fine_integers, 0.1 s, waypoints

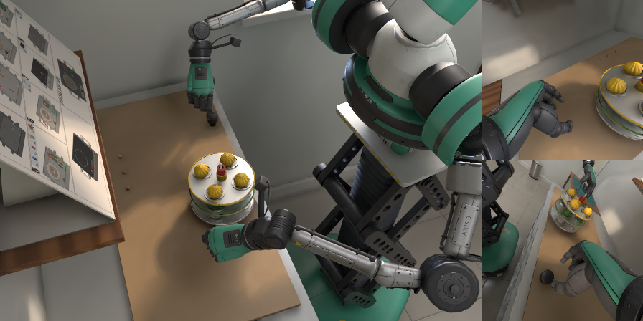R 310 -406 88, -2 3 -100, 43 90 2, 27, tips 15 17 125, 15 76 126, 7 44 74, -10 40 66, -21 39 59. L 469 29 112, -13 -40 -91, -95 31 0, 28, tips 15 -17 124, 15 -76 125, 6 -44 74, -10 -40 66, -21 -39 59. Base. Camera 718 609 1152, -29 -57 -77, -89 45 0
30963,-40596,8837,-6797,-30448,-341,2742,1513,1747,12454,1547,7621,12590,662,4356,7393,-958,4041,6562,-2141,3900,5942,46919,2916,11222,16300,-22380,3624,2760,1477,-1730,12433,1520,-7608,12536,646,-4372,7396,-961,-3993,6561,-2138,-3867,5915,0,0,0

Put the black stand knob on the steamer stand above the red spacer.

29927,-42632,7725,-6318,-30785,-59,2702,1526,1726,12455,1551,7627,12589,659,4401,7361,-964,4059,6482,-2134,3904,5964,46972,2844,11271,16305,-22381,3620,2726,1484,-1719,12434,1517,-7612,12534,573,-4374,7380,-963,-3995,6569,-2065,-3855,5860,4,-10,-1
